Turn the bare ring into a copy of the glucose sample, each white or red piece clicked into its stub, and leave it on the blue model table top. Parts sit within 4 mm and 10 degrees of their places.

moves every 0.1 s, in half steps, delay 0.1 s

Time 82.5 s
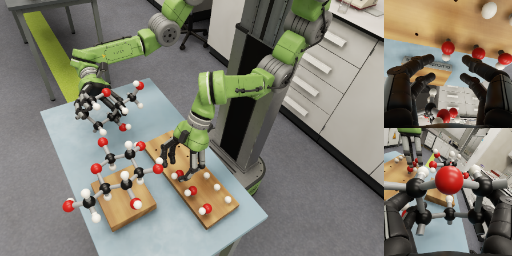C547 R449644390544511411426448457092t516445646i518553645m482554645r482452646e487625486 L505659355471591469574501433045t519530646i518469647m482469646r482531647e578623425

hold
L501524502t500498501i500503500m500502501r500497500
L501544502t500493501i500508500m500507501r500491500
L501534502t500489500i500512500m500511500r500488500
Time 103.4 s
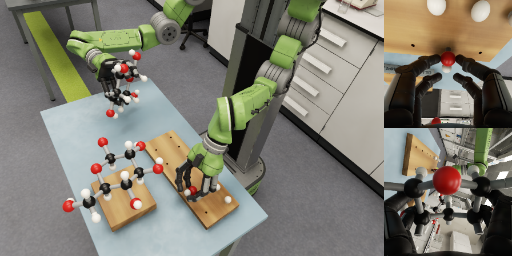C547 R462638414571515431532406512092t516442646i518550645m482551645r482449645e487626490 L514666342469590470568499427023t519518647i518480647m482483647r482516647e577626422

Lt500494497i500516494m500509496r500492496
Lt500492497i500513495m500507497
L501500502t500489497i500514496m500506498r500493498
Lr500496499
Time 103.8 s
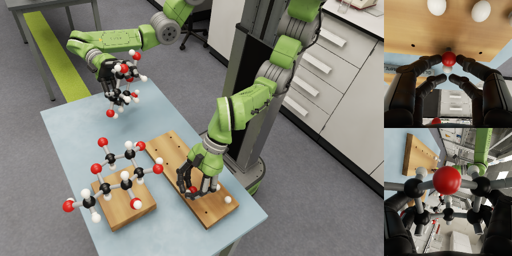C547 R462639414571515431532406512092t516442646i518550645m482551645r482449645e487626490 L514666342469590470568499427021t519520646i518482646m482492643r482508643e577626422

hold
R501492504498498507500 L501496502
R502484509495496515500 L501490502
R503482513491494524500 L501476502
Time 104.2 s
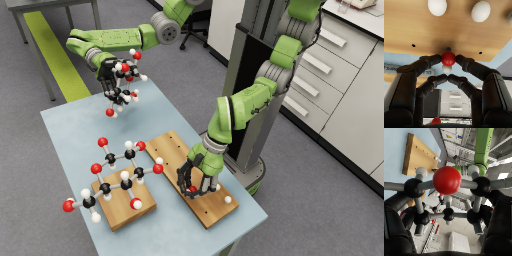C547 R462638414571517432535407514092t516442646i518550645m482551645r482449645e487626490 L514665342469590470568499427021t519519647i518482647m482493643r482507643e577626422

R505484514488492529500 L501462504503500500500
R504488520486490533500 L501450523511498504500
R504496523485488540500e500502503 L501440544518496505500e499478498
R504508523483486547500 L494436572526494509500
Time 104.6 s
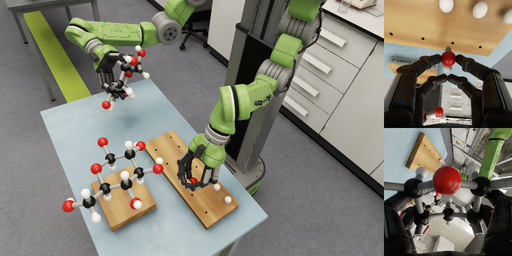C547 R462635418570527434554420525092t516442646i518550645m482551645r482449645e488626491 L514657346468591475569504428021t519519647i518482647m482493643r482507643e577625421

R503516521480486550500 L482438592533492511500
R503520519480486550500 L471440600539490511500
R503522516482486550500 L458440601540492513500
R502522511483488547500 L447442594536492511500
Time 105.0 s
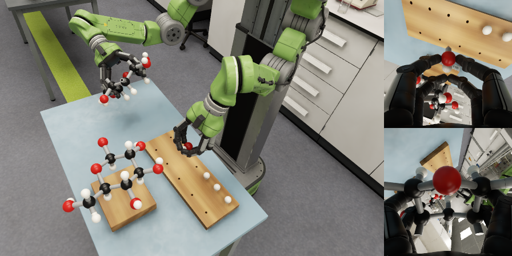C547 R463640422564542435576450542092t516442646i518550645m482551645r482449645e491628493 L509643366461592495572527437021t519519647i518482647m482493643r482507643e577621422

R502522509484490543500 L437442589532492509500
R502522509485490537500 L428442584529494509500
R502520509488492532500 L421442580524496509500
R502518509491494524500 L416444574518498505500
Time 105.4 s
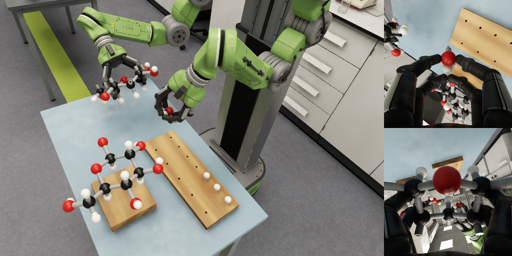C547 R462646424553553434583484554092t516442646i518550645m482551645r482449645e498631496 L491629387454588513573546450021t519519647i518482647m482493643r482507643e570618419

R502514506495496518500 L412450569512498505500
R503508503496498511500 L418462564508498503500
L431478558
R501498502 L456500549503500503500
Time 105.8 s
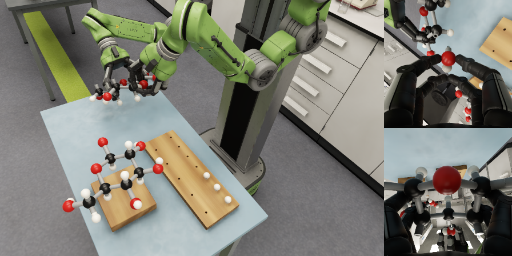C547 R462649425550555433583493556092t516442646i518550645m482551645r482449645e500631497 L473621401453586518573550454021t519519647i518482647m482493643r482507643e557615416

L479518537503500503500
L493516519
hold
hold
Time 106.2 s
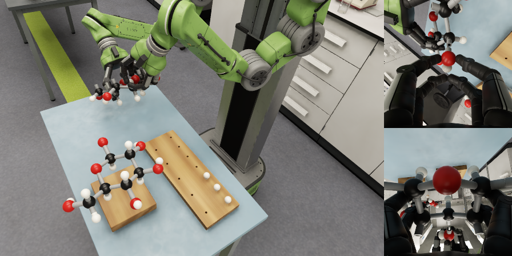C547 R462649425550555433583493556092t516442646i518550645m482551645r482449645e500631497 L469624406452586519573551454021t519519647i518482647m482493643r482507643e557617418

L503498500
L501498502498500501500
L503502503493496504500
L505504506488494505500
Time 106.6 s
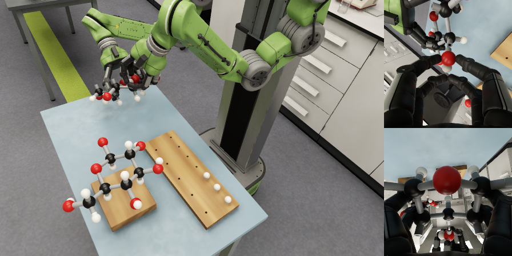C547 R462649425550555433583492556092t516442646i518550645m482551645r482449645e500631497 L469624406451585518572551454021t519519647i518482647m482493643r482507643e557617418

L504504507491496502500
L502506506496498501500
L500508506
L498506504
